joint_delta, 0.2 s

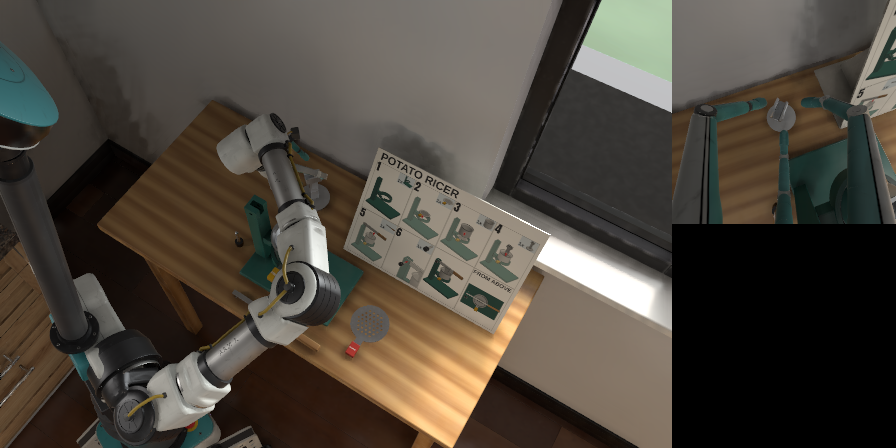R joints 131 11 -100 87 -93 77 15, 656 114 156, 56 4 -83, -38 -88 -30, 60, tips 0 -36 200, 32 18 199, -31 18 199. Torso joints 206. Base. Camera 204 -647 1500, 28 40 -88, 81 -59 -1

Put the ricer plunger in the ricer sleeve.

R497498492509485491482500t500500500i500500500m499500500 B500500500
